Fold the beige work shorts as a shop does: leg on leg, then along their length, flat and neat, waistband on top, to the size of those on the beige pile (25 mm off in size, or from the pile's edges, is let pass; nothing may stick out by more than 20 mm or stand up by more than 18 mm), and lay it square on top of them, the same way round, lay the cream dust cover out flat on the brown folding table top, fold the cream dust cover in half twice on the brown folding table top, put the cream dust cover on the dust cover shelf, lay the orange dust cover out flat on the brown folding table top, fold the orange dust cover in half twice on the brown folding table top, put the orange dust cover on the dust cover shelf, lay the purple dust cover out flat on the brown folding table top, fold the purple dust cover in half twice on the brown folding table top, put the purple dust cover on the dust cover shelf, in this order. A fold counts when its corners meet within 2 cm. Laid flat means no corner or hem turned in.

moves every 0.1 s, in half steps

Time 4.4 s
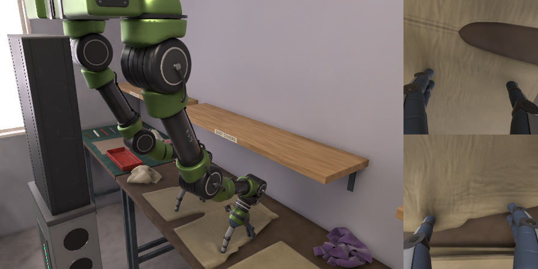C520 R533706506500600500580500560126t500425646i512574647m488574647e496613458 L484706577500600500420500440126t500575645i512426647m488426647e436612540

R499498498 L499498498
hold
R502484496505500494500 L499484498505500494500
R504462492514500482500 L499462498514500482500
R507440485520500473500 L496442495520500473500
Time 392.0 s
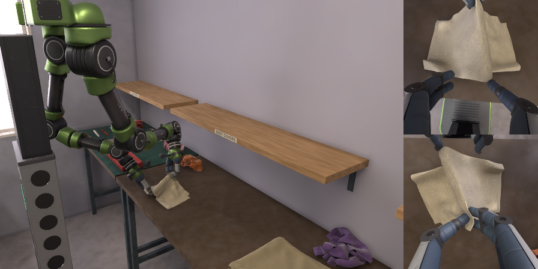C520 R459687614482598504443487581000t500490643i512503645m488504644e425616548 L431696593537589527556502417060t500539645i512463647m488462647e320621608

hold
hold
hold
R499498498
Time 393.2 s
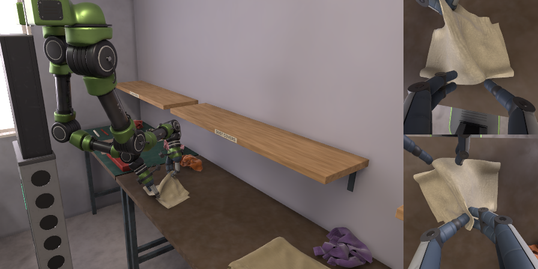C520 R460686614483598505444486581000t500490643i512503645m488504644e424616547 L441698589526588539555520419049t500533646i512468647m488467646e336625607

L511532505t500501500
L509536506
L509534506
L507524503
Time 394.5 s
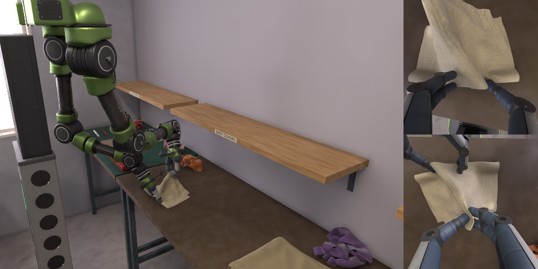C520 R460686614483598505444486581000t500490643i512503645m488504644e424616547 L443704590526588539555520419050t500534646i512467647m488467646e340625605

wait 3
L505502504t500492500i500508500m500508500
L509506506t500488500i500512500m500511500
L509506506t500488500i500512500m500512500
Lt500488500i500512500m500511500
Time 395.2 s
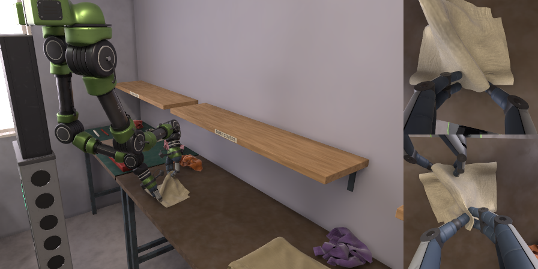C520 R460686614483598505444486581000t500490643i512503645m488504644e424616547 L444705591526588539555520419028t500523646i512478647m488478646e341625605

L503500500t500489500i500512500m500511500
Lt500497499i500502499m500501500
Lt500494498i500505499m500504499
Lt500491497i500507498m500506498
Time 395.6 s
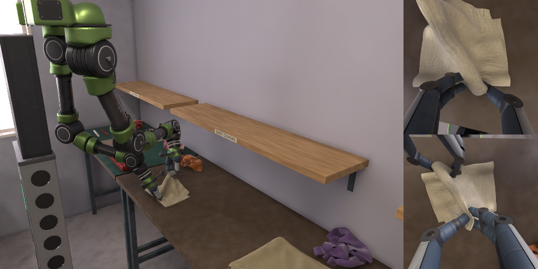C520 R460686614483598505444486581000t500490643i512503645m488504644e424616547 L444705591526588539555520419012t500514644i512485646m488484646e341625605

Lm500507498
hold
Lt500497499i500503499m500503499
Li500503499m500503500
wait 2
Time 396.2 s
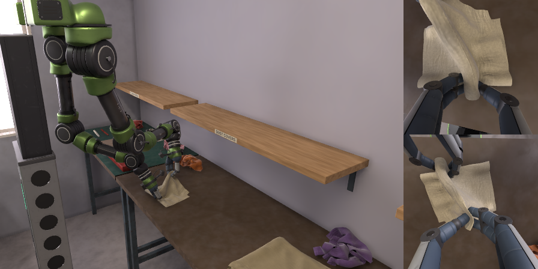C520 R460686614483598505444486581000t500490643i512503645m488504644e424616547 L445705591526588539555520419000t500508643i512490645m488490645e341625605

Lt500495498i500505498m500505498
Lt500493497i500507498m500506498
hold
Lt500492497
L496496501m500506498
L490488503499500498500i500507497
L483478507496500498500
L477472509495500496500i500508497
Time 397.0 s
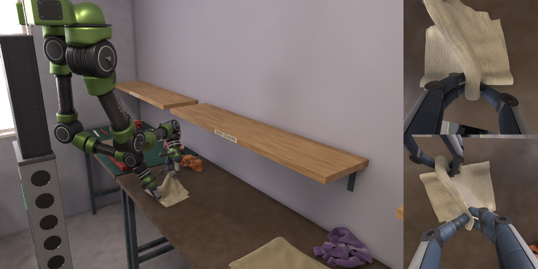C520 R460686614483598505444486581000t500490643i512503645m488504644e424616547 L444704592526588539555519419000t500508643i512491646m488491645e339625605

L475470510494500495500
L475470510494500495500
L478472511494500495500
L485480506
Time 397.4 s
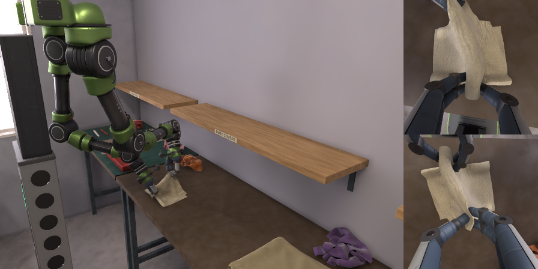C520 R460686614483598505444486581000t500490643i512503645m488504644e424616547 L440699593528589535555515418000t500508643i512491646m488491645e333624606

hold
hold
hold
hold
R500500497498500501500 L497484502
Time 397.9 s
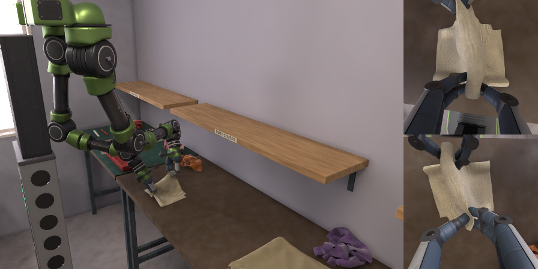C520 R460686614483598505444486581000t500490643i512503645m488504644e424616547 L439698594529589535555514418000t500508643i512491646m488491645e331624606

R504498495498500504500 L494468505500498503500
R506498495496500505500 L490454507
R506498495495498506500 L489448508498498504500
R506500495495498506500 L489446508498498504500
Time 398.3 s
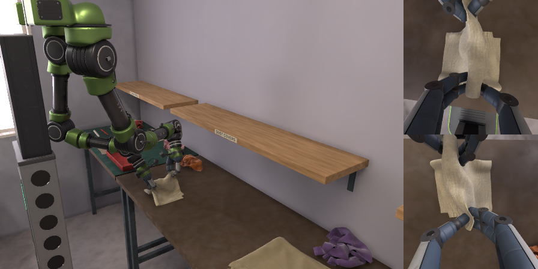C520 R460686614481598503444486582000t500490643i512503645m488504644e425616548 L438693595528590534556514418000t500508643i512491646m488491645e329624607

R506500495495498506500 L490448507498496504500
L494462505
R502498496500500503500
hold
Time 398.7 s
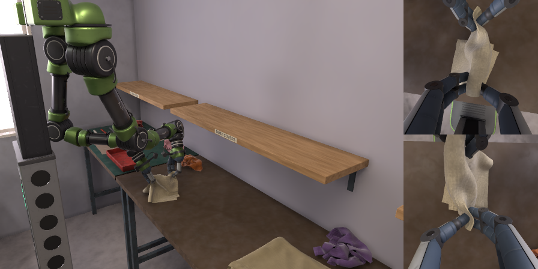C520 R461686613478598501444487581000t500490643i512503645m488504644e427615550 L437686596526591534557514419000t500508643i512491646m488491645e328623606

L499498498500500500500
hold
R499500498
hold
L499498498
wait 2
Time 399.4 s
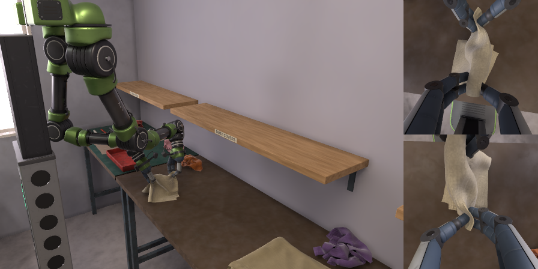C520 R461686613478598501444486581000t500490643i512503645m488504644e427615550 L437686596526591534557514419000t500508643i512491646m488491645e328623606

hold
R500486503507506503500 L494488509507508503500
R501476509515514507500 L491476521515514504500
R502466513520518510500 L488466531522520506500
R502462516523520511500 L487462534525522507500
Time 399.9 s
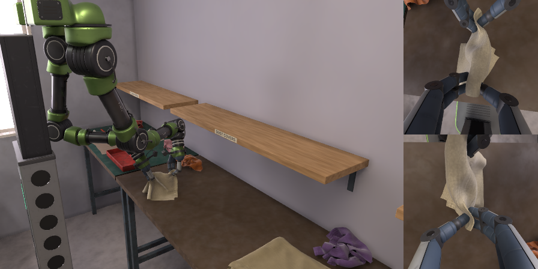C520 R462683614476597508448480583000t500490643i512503645m488504644e427615548 L436683599526589537552520417000t500508643i512491646m488491645e327623606

R502460516523522511500 L487460534526522508500
R501460514523522511500 L489460535526522508500
R503462515524526512500 L492462540527526507500
R506466515525530514500 L494466546527532507500
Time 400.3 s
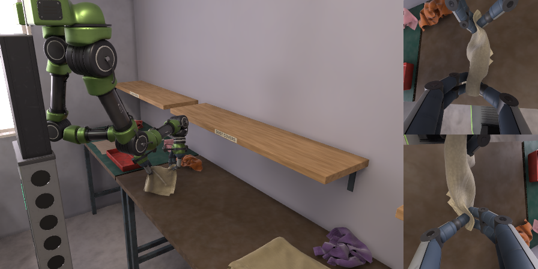C520 R462677618472593523460467586000t500490643i512503645m488504644e427617545 L434677605528584546540533414000t500508643i512491646m488491645e326623606

R509468513526532516500 L495468551527536507500
R509470513525534517500 L496468552526538508500
R511470512525534517500 L496470552526538508500
R510470510525534514500 L498472551527538507500
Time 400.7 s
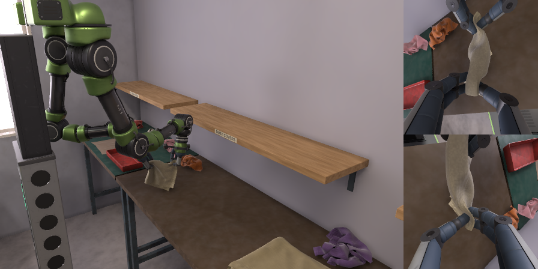C520 R463672620470587540479453586000t500490643i512503645m488504644e428618541 L434672613535579551521547414000t500508643i512491646m488491645e325623604

R512476499523536511500 L504476544526538506500
R515480487520538508500 L512482533522540504500
R517486475519538506500 L518484524520540503500
R517486473518538504500 L520486520517540503500
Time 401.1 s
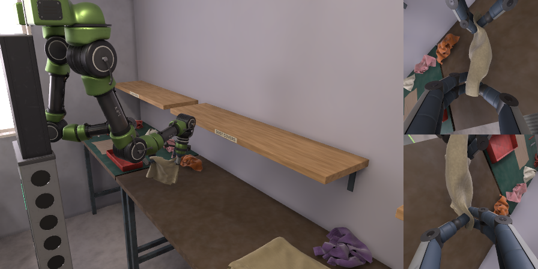C520 R466669620476580555499443582000t500490643i512503645m488504644e427620535 L436669620544573552501558418000t500508643i512491646m488491645e324623602

R518488470518540504500 L521488519517540503500
R517488468518540504500 L522488521517542503500
R515488469518540504500 L522488521517542503500
R515488469516540505500 L522488521516542501500
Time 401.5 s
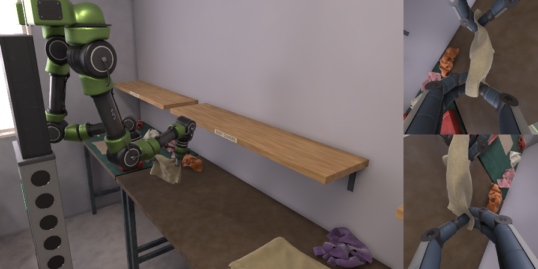C520 R469667616487573567517435574000t500490643i512503645m488504644e422623527 L440667623555569547483564426000t500508643i512491646m488491645e326623601

R513490473512540503500 L528490519513542501500
R513494473508542501500 L535492517510542500500
R511496475507542500500 L539496516507542500500
R511498475507542500500 L541498515506542498500
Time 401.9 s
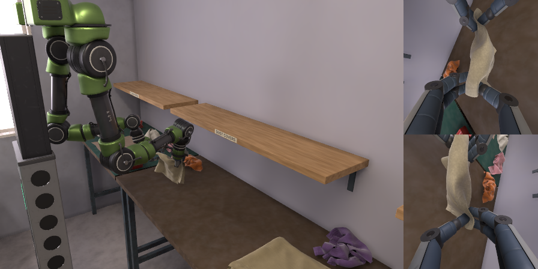C520 R471666612502569572533432565000t500490643i512503645m488504644e417624521 L445666626564567538466569435000t500508643i512491646m488491645e331624600

R511496475507542500500 L541498515506542498500
R511498475506542501500 L542498514504542499500
R511496475504542499500 L543496516504542499500
R511498477504542499500 L543496516506542501500
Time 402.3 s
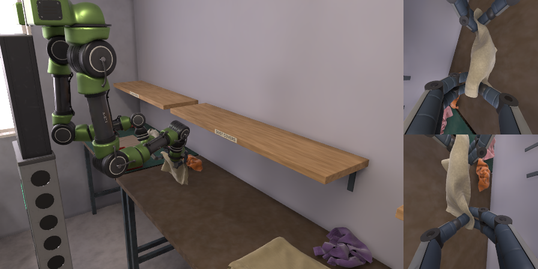C520 R474666608519567572547430553000t500490643i512503645m488504644e413625515 L452666628572565524453571447000t500508643i512491646m488491645e338625600

R511498477504542499500 L543496516506542501500
R509498479506540498500 L541496515506540501500
R507498483504530499500 L530496510503530500500
R502498489
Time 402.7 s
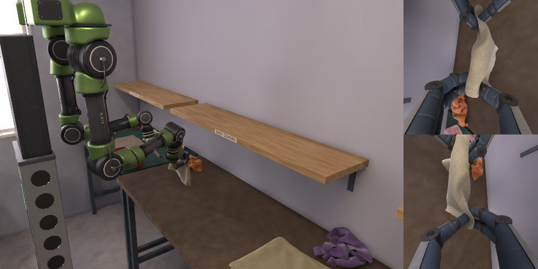C520 R476666605534565568557428541000t500490643i512503645m488504644e409625511 L459665630575565509443572460000t500508643i512491646m488491645e346625602

hold
hold
hold
hold
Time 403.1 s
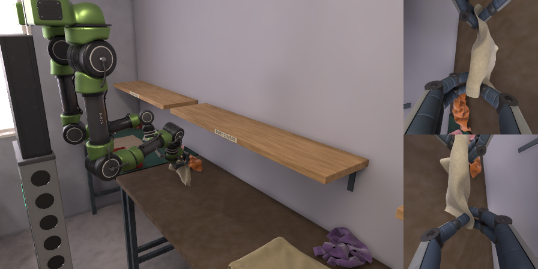C520 R476665604536565567558428538000t500490643i512503645m488504644e408625511 L460665630575565507442572462000t500508643i512491646m488491645e347625603

hold
hold
hold
R504500502494504502500 L504502502506496495500
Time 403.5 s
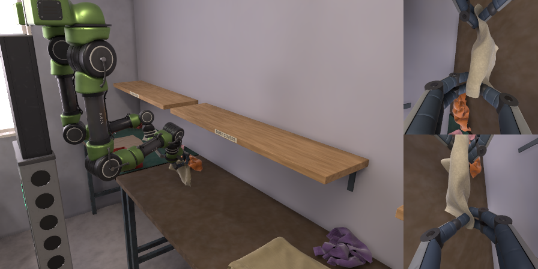C520 R476666604536565567558428538000t500490643i512503645m488504644e408625511 L460665630575565507442572462000t500508643i512491646m488491645e347625603

R509502506485508503500 L508508504511492492500
R513506511481510504500 L511512505517488490500
R515508511479512505500 L513514508519488489500
R515508511477512506500 L512514506521486488500
